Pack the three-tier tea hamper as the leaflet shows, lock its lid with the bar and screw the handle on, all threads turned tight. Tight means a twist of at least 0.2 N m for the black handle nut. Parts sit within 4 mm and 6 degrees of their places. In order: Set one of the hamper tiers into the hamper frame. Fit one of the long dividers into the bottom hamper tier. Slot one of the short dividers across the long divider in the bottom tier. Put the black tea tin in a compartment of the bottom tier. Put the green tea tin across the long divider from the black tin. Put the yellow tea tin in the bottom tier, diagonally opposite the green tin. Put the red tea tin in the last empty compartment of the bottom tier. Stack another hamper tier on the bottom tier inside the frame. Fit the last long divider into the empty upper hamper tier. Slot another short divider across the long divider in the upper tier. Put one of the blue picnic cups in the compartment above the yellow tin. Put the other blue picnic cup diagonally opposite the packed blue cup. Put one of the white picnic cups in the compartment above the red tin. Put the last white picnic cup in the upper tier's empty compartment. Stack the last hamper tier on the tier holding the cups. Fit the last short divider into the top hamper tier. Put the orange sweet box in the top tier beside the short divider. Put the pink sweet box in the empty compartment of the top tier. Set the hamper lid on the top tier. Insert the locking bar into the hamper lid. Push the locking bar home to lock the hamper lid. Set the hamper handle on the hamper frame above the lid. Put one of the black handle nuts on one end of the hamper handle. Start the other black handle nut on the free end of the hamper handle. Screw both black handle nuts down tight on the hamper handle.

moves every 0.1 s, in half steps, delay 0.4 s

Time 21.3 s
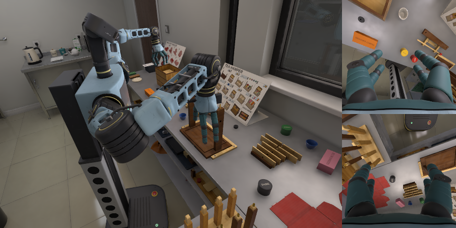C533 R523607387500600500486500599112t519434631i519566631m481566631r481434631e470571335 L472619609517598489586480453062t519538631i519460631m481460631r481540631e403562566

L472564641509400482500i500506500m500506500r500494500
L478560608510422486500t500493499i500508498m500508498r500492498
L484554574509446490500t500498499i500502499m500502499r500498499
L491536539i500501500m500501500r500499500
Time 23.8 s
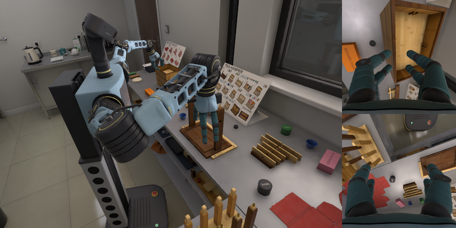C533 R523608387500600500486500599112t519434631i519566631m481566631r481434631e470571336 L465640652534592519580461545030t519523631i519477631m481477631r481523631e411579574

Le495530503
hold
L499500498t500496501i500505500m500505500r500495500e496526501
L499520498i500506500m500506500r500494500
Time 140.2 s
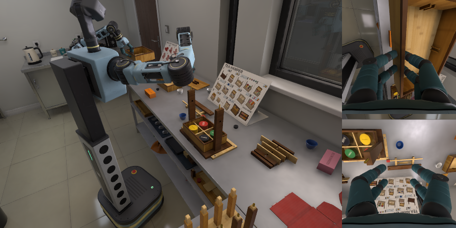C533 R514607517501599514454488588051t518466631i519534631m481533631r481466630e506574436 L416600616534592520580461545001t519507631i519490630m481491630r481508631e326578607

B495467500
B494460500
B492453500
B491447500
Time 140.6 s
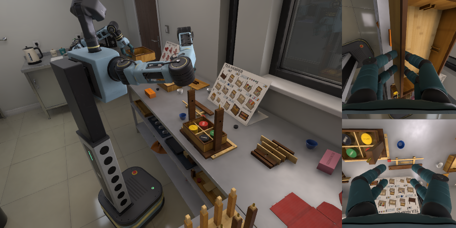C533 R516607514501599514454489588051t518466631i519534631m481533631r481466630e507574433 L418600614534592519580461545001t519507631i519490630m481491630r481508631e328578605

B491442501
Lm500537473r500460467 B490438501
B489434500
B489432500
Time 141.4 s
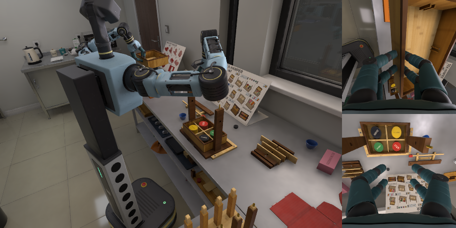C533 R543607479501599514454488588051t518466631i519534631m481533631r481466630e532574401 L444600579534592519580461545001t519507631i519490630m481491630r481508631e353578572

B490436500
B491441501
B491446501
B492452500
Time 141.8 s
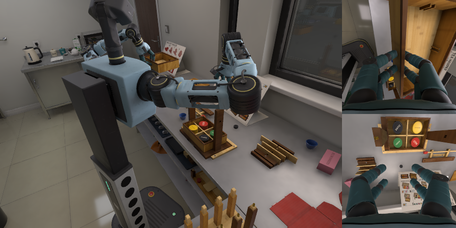C533 R560607457501599514454488588051t518466631i519534631m481533631r481466630e550574379 L462600556534592520580461545001t519507631i519490630m481491630r481508631e370578549

B493458500
B495466500
B496474500
B497482500
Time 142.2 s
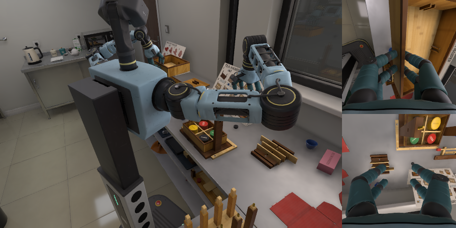C533 R575607438501599514454488588051t518466631i519534631m481533631r481466630e565574359 L477600536534592520580461545001t519507631i519490630m481491630r481508631e385578530

B498490500
hold
hold
hold
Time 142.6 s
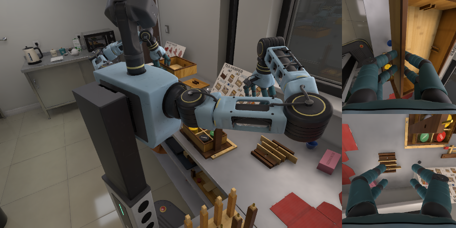C533 R584607427501599514454488588051t518466631i519534631m481533631r481466630e574574347 L485600526534592520580461545001t519507631i519490630m481491630r481508631e394578518

hold
hold
L502496490
L512496468
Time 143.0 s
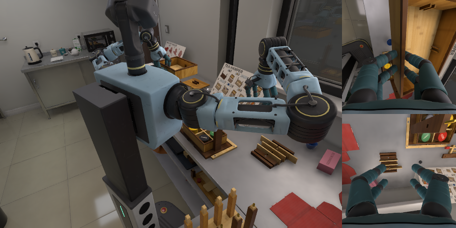C533 R584607426501599514454488588051t518466631i519534631m481533631r481466630e576574345 L485600525534592520580461546001t519507631i519490630m481491630r481508631e396578516

L527498439t500473483r500459466
L546498402502502499500
L564500373
L573500353500504498500
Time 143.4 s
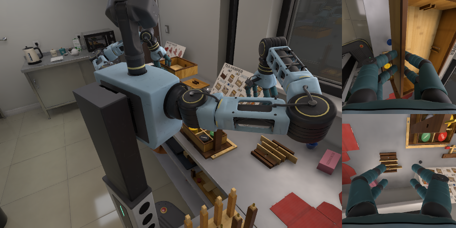C533 R584607426501599514454488588051t518466631i519534631m481533631r481466630e576574345 L486600525534592520580461546001t519507631i519490630m481491630r481508631e396578516

L577500344500504498500
L577500342e666478520
L577500342500504498500e676470504
L575504341e675454485
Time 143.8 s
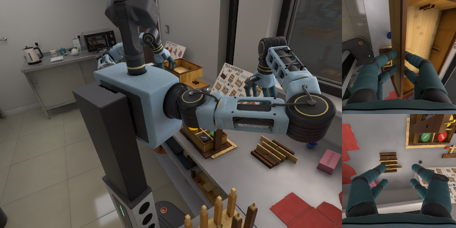C533 R584607426501599514454488588051t518466631i519534631m481533631r481466630e576574345 L493600511534592520580461545001t519508631i519490630m481491630r481508631e404578520

L573512343499504498500e665444466
L567542358499504498500e646462457
L556576378
L539616415
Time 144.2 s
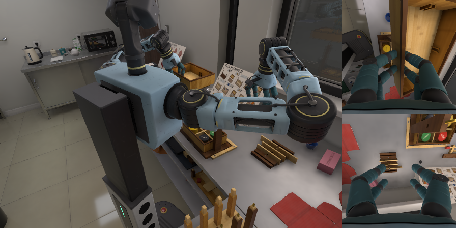C533 R584607426501599514454488588051t518466631i519534631m481533631r481466630e576574345 L505601487534592520581461544001t519508631i519490630m481491630r481508631e429575524

L520644449
L506662477
L498670491
L494672499
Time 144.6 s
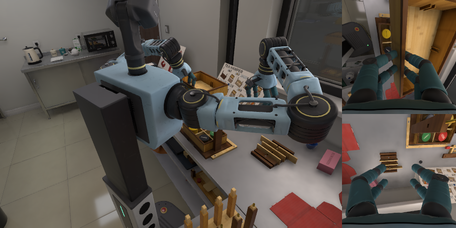C533 R584607426501599514454488588051t518466631i519534631m481533631r481466630e576574345 L516608465534592519582461543001t519507631i519490630m481491630r481508631e453569518

L492668500500502498500
L492648500e498568493
L492620500
L494576501
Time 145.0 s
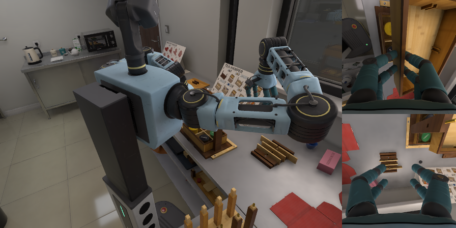C533 R584607426501599514454488588051t518466631i519534631m481533631r481466630e576573345 L518633461534592519582461543001t519508631i519491630m481491630r481508631e460579516

L494540501
hold
hold
hold
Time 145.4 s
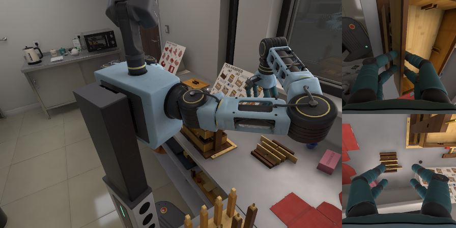C533 R584607426501599514454488588051t518466631i519534631m481533631r481466630e576574345 L518657460534592518582461542001t519508631i519491630m481491630r481508631e460592514

hold
hold
hold
L496498501
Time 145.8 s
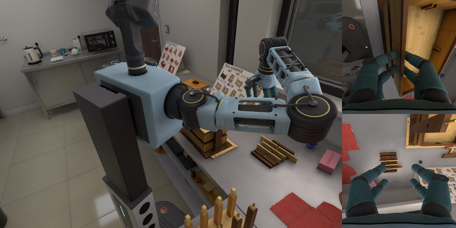C533 R584607426501599514454488588051t518466631i519534631m481533631r481466630e576574345 L518659461534592518582461542001t519508631i519491630m481491630r481508631e460593514

L495498503
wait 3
Li500536474r500459465
hold
hold
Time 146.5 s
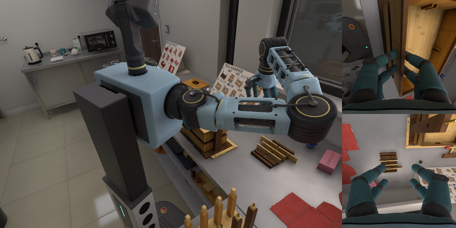C533 R584607426501599514454488588051t518466631i519534631m481533631r481466630e576574345 L518659461534592518582461542001t519508631i519491630m481491630r481508631e460593515

L498502501496500501500
L498508501493500502500
L498512501491500504500
L498514500491500504500
L497510495491500504500
L498506493491500504500
L497502497
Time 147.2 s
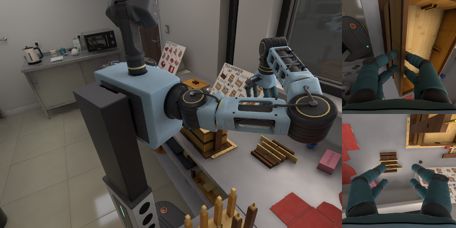C533 R584607426501599514454488588051t518466631i519534631m481533631r481466630e576574345 L518660461533593516583463543001t519508631i519491630m481491630r481508631e459593515

L496502501
L497502505500500500500
L496500509
L498500510502500500500
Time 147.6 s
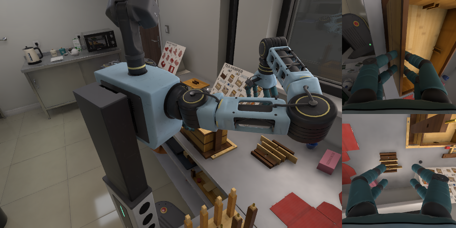C533 R584607426501599514454488588051t518466631i519534631m481533631r481466630e576574345 L518662461530595512584468545001t519507631i519491630m481491630r481508631e458594515

L502498509504500501500
L501502506504500499500
L501504504505500497500
L498504501506500493500
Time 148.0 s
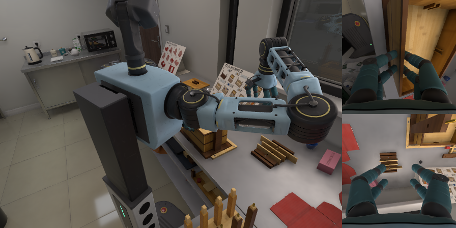C533 R584607426501599514454488588051t518466631i519534631m481533631r481466630e576574345 L518662462529595511584469545001t519507631i519491630m481491630r481507631e457594516

L498502501506500493500
L498502500
L498500501
hold
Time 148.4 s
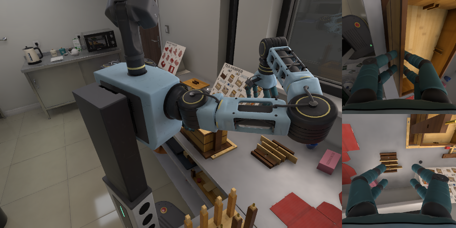C533 R584607426501599514454488588051t518466631i519534631m481533631r481466630e576574345 L518663462529595512584468544001t519507631i519490630m481490630r481507631e458594515

L498500501
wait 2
R513524505498518500500t500512500i500489500m500488500r500512500 Lt500486493i500520489m500521489r500476485
R531554509496538499500 Lt500499500i500499500m500499500r500499500
R552592517494564501500t500512500i500488500m500488500r500512500 Lt500502500i500498500m500498500r500502500
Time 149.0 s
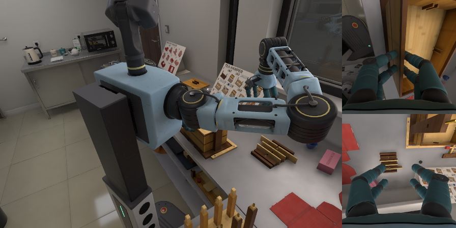C533 R584607426501599514454488588051t518466631i519534631m481533631r481466630e576574345 L518663461531594514584466543001t519507631i519490630m481491630r481507631e458595515

R569618521493582502500t500511500i500489500m500488500r500511500 L498496501t500504500i500496500m500496500r500504500
R579634521493596502500t500505500i500490500m500495500r500509500 L498474501500500500500t500509499i500492500m500492500r500510499
R583642522493602502500t500505500i500496500m500496500r500504500 L494446507t500510499i500491500m500491500r500510499
R586646521493604502500t500503500i500496500m500496500r500504500 L476420531497500505500t500506500i500494501m500494500r500507500
R586646521493604504500t500505499i500496499m500494499r500504499e520528569 L456408561496500509500i500499501m500499500r500502500e427434538
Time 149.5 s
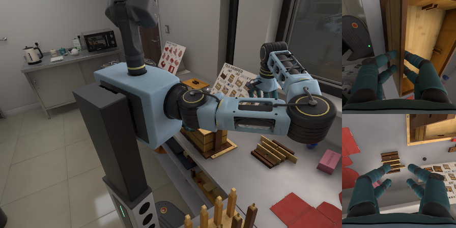C533 R588613427503599512468489594031t518477631i519524631m481523631r481476631e577575347 L518663461531594514583466543005t519509631i519488630m481488631r481509632e458595515

R586648521495604505500t500501500i500498500m500497500r500502500 L434402595495500513500e384428546
R585646523495602505500t500505498i500493498m500493498r500507498 L422400617494500517500i500502500
R583644522497600503500t500499501i500500501m500501501r500500501 L415400630491500518500
R578636519499592504500r500499501 L416400636491500520500
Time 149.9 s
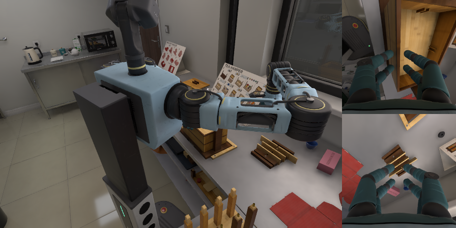C533 R601635431504600505519494598016t518484631i519517631m481517631r481483631e579579353 L517657463531594514584466543022t519518630i519480630m481480631r481518631e456592516

R561616513501572502500t500497501m500503501 L415402638491500520500
R541592508502550500500 L413402637491500520500
R522558503i500501500 L408402634491500520500
L404402633491500520500
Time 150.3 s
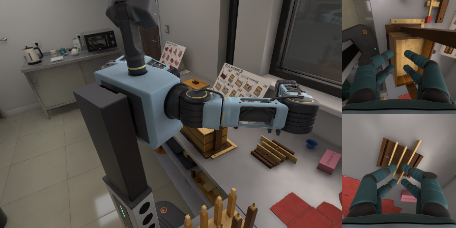C533 R615657434501600500567500574007t518488630i519512630m481512630r481488630e582585366 L507642479524596511586474544020t519518631i519481631m481482631r481518631e437581523

L403402631491500520500e422476475
L405404629491500518500
L417414614494500517500
L434430595494500515500
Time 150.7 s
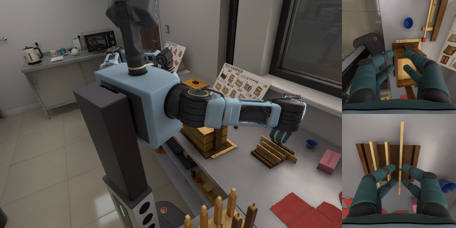C533 R623674436499600499587502549012t518485631i519514631m481514631r481486631e582592377 L494627500514599506588484545020t519518631i519482631m481482631r481518631e414576522

L456454561
L476474533
hold
hold
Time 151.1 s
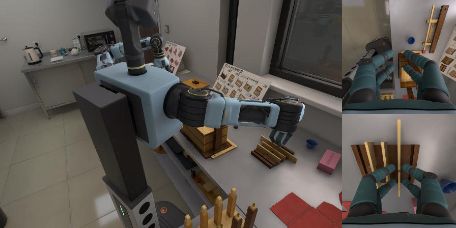C533 R623675436500600500588500547013t518485631i519514631m481514631r481486631e581593377 L480612520505600502589495545020t519518631i519482631m481482631r481518631e402573519

hold
hold
R499508498
R499518496
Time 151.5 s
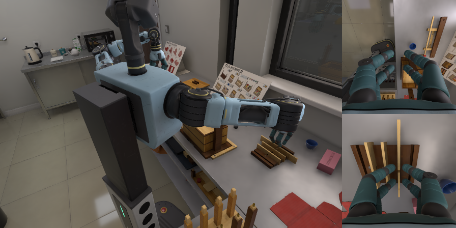C533 R623675436500600500588500547013t518485631i519514631m481515631r481486631e581593377 L475607528501600500589500545020t519518631i519482631m481482631r481518631e401572518

R499528496
R499530496
R499530498
R499528498
hold
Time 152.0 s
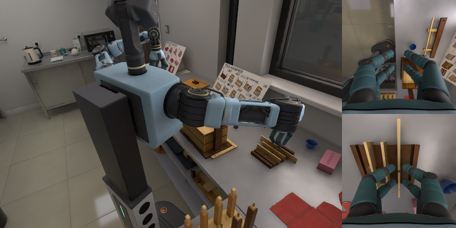C533 R623676436500600500588500547013t518485631i519514631m481515631r481486631e581593378 L475607528500600500589500545020t519518631i519482631m481482631r481518631e401572518

hold
hold
hold
hold
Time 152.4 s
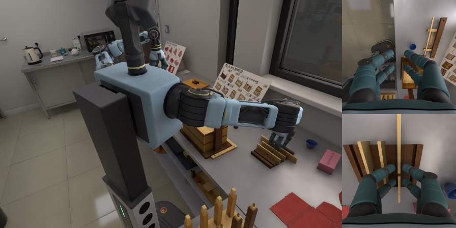C533 R623681435499600500588501547013t518485631i519514631m481515631r481486631e581596379 L475607528500600500589500545020t519518631i519482631m481482631r481518631e401572518

R499500498t500505500i500495500m500495500r500505500
R499502498
Rt500505500i500495500m500495500r500505500
Rt500505500i500495500m500495500r500505500
Rt500505500i500497500m500495500r500501500
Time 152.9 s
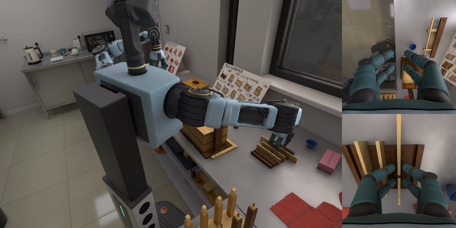C533 R623682435500600500588500547013t518485631i519514631m481514631r481486631e581596379 L475607528500600500589500545020t519518631i519482631m481482631r481518631e401572518

Rt500506497i500491496m500491496r500509496
R498500500t500516491i500475486m500476486r500525486
R498496500t500524483i500463472m500464472r500537473
R498470500t500526483i500461470m500463470r500538470
R498436500i500462470e508466483
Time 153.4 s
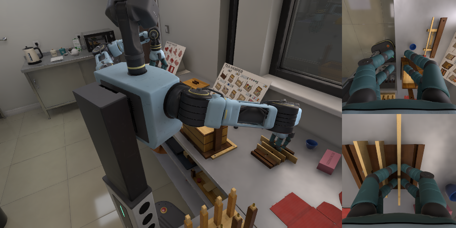C533 R623682435500600500588500547003t518491632i519510632m481510632r481490632e581596379 L475607528500600500589500545020t519518631i519482631m481482631r481518631e401572518

R499388498e513446472
R496352499t500524484
R483328504498500501500
R462326511497498503500
